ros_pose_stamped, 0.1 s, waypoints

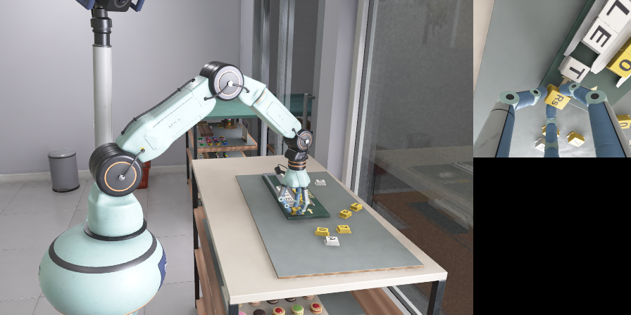R 559 170 49, 0 0 -100, 100 -5 0, 26, tips 0 -18 145, 21 10 146, -20 10 147. Base. Camera 102 -1073 658, 19 93 -31, 98 -20 1
pose: {position: {x: 0.5586, y: 0.1700, z: 0.0494}, orientation: {x: 0.725, y: 0.689, z: -0.002, w: 0.000}}
gripper: {position: 0.0259}
thumb: {thumb_x: 0.0000, thumb_y: -0.0176, thumb_z: 0.1452}
index: {index_x: 0.0208, index_y: 0.0099, index_z: 0.1465}
middle: {middle_x: -0.0200, middle_y: 0.0096, middle_z: 0.1466}
base: {forward: 0.0000, left: 0.0000, turn_left: 0.000}

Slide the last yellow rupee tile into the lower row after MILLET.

pose: {position: {x: 0.5580, y: 0.1720, z: 0.0451}, orientation: {x: 0.722, y: 0.692, z: -0.002, w: -0.001}}
gripper: {position: 0.0118}
index: {index_x: 0.0153, index_y: 0.0090, index_z: 0.1446}
middle: {middle_x: -0.0145, middle_y: 0.0088, middle_z: 0.1447}
base: {forward: 0.0000, left: -0.0001, turn_left: 0.000}
